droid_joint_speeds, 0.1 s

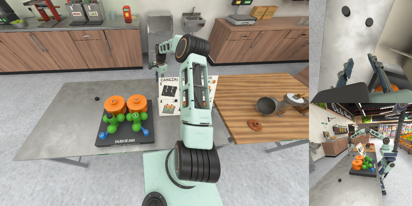R joints 12 56 22 65 -20 62 71, 663 -5 73, 0 1 -100, -88 -48 0, 56. Torso joints 374. Base. Camera -6 125 672, 60 -8 -80, -13 -99 0

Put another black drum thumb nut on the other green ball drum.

[0.43, 0.17, 0.16, -0.08, -0.20, -0.05, -0.32, 0.59, -0.005, 0.000, 0.000, 0.00]
